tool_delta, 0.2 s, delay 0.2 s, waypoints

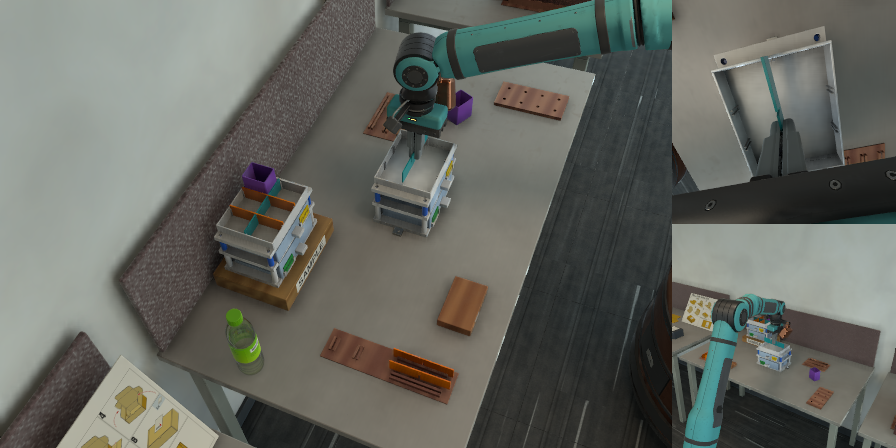R 83 1066 1019, -2 100 -5, -91 0 42, 1. Camera 1860, -6 78 62, 100 8 0

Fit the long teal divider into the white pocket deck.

R499504505500500500499
